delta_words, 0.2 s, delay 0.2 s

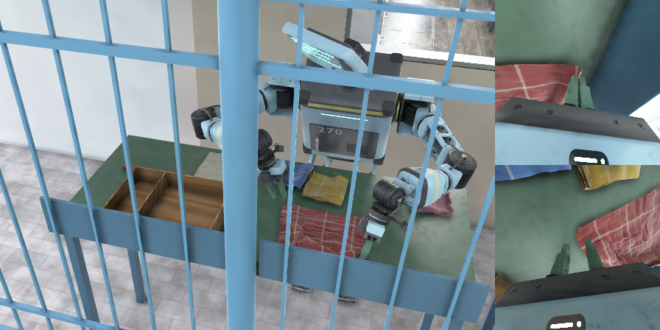R 109 1110 1405, 35 93 -11, 85 -36 -37, 29. L 344 1121 1114, -32 88 -36, -25 -44 -86, 2. Base. Camera 1170, 0 58 82, 100 0 0

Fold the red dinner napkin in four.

R left 2 up 8 near 7 tipaway 2 cw 2 tipleft 1 L right 0 close 2 B500500500
